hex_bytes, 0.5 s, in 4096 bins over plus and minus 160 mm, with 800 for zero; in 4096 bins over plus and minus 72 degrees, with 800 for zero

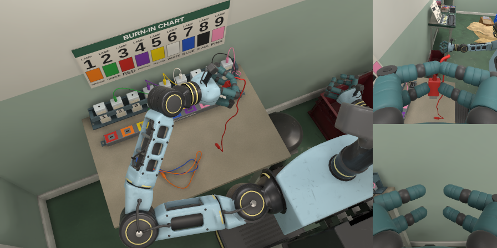R 570 1147 717, -37 9 92, 93 0 37, 21, tips 19 -19 109, 19 19 109, -19 19 109, -19 -19 109. L 117 785 483, 79 38 48, 52 0 -85, 0, tips 19 11 106, 19 1 108, -19 -14 109, -19 12 109. Base. Camera 2125, -1 91 41, 100 1 0

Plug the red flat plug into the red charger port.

800800800800800800CF7800800800800800800800800800800800800802805800800800800FFF80084D8408007A587580079987480085B874800800800
